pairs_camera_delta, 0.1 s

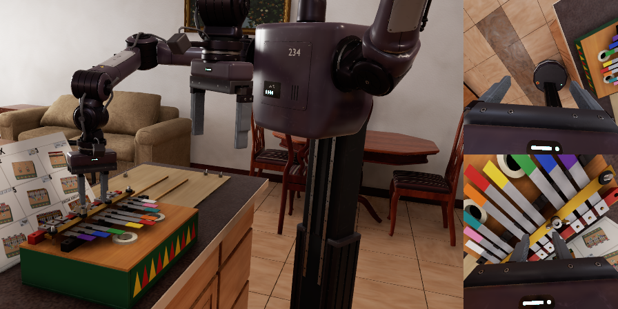R -353 110 1083, -5 97 23, -84 8 -54, 42. L -23 -34 715, -5 97 24, -63 -21 75, 110. Base. Camera 548, 5 -97 -24

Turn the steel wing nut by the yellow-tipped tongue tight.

R: position x=+20 y=+3 z=-7 rotation rx=+0.2 ry=-3.9 rz=-1.0 | L: position x=+0 y=+0 z=+1 rotation rx=+0.0 ry=+0.0 rz=-0.1 | base forward=+0 left=+0 turn_left=+0.0
